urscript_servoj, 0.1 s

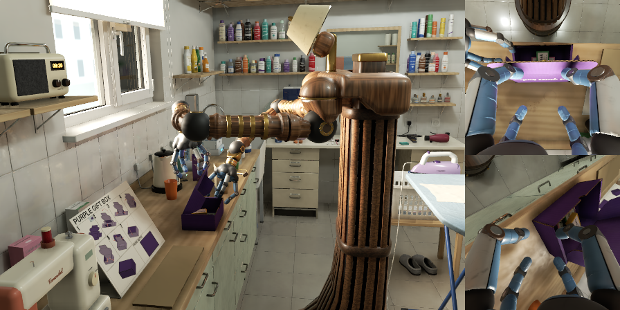R joints 67 87 -120 126 73 -27 40, 566 -149 944, 26 60 -75, 87 19 46, 78, tips 0 -49 179, 49 0 179, 0 49 179, -49 0 179. L joints 24 93 -88 95 100 -93 28, 644 9 1126, -14 0 -99, -72 69 10, 109, tips 0 64 178, 64 0 179, 0 -64 179, -65 0 178. Torso joints 396. Base. Camera 125 1763 1631, 18 -96 -23, -98 -18 -3
servoj([1.1722, 1.5196, -2.1004, 2.1945, 1.2673, -0.4640, 0.7038]) # right
rq_move(153) # right
set_thumb([0.000, -0.049, 0.179]) # right
set_index([0.049, 0.000, 0.179]) # right
set_middle([0.000, 0.049, 0.179]) # right
set_ring([-0.049, 0.000, 0.179]) # right
servoj([0.4272, 1.6228, -1.5443, 1.6665, 1.7511, -1.6311, 0.4814]) # left
rq_move(113) # left
set_thumb([0.000, 0.064, 0.178]) # left
set_index([0.064, 0.000, 0.179]) # left
set_middle([0.000, -0.064, 0.179]) # left
set_ring([-0.065, 0.000, 0.178]) # left
set_torso([0.396])
set_base([0.000, 0.000, 0.0000])

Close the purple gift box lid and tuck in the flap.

servoj([1.1655, 1.5335, -2.0843, 2.2043, 1.2581, -0.4886, 0.7174]) # right
set_index([0.040, -0.007, 0.177]) # right
servoj([0.4231, 1.5756, -1.5501, 1.6556, 1.8073, -1.6616, 0.4809]) # left
rq_move(112) # left
set_thumb([0.000, 0.065, 0.179]) # left
set_index([0.065, 0.000, 0.179]) # left
set_middle([0.000, -0.065, 0.179]) # left
set_base([0.000, 0.000, -0.0001])
